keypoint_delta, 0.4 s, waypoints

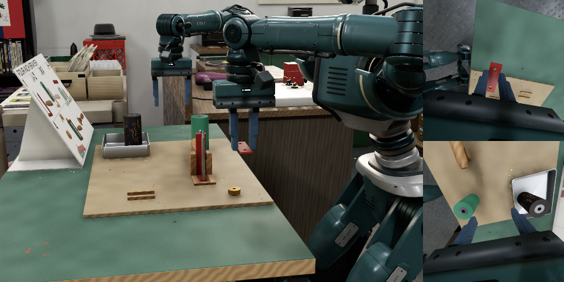R -114 274 1452, -1 100 0, -99 -1 -15, 75. L 59 266 968, 0 100 0, -99 0 -15, 23. Base. Camera 427, 0 26 97, 100 1 0

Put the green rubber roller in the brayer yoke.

R571510497501498500501500500 L500500500511499501489499498 B500500500
